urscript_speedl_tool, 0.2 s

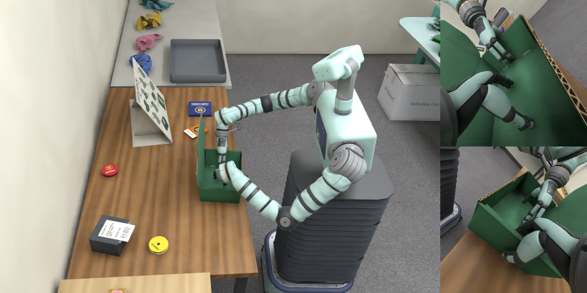R 67 1262 1395, 2 99 11, -12 11 -99, 27, tips 13 22 103, 18 61 104, 3 63 104. L 59 1278 1247, -2 100 1, 34 2 -94, 81, tips 14 5 103, 18 -90 104, 4 -90 105. Base. Camera 1292, 3 65 76, 100 -4 0

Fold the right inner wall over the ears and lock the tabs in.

speedl(in_tool([0.001, -0.010, 0.003, 0.00, 0.00, 0.00]), a=5) # right
rq_move(229) # right
set_thumb([0.005, 0.036, -0.009]) # right
set_index([0.000, -0.021, -0.003]) # right
set_middle([0.000, -0.012, -0.006]) # right
speedl(in_tool([0.000, 0.000, 0.000, 0.00, 0.00, 0.00]), a=5) # left
rq_move(0) # left
set_thumb([0.000, 0.000, 0.000]) # left
set_index([0.000, 0.000, 0.000]) # left
set_middle([0.000, 0.000, 0.000]) # left
set_base([0.000, 0.000, 0.00])
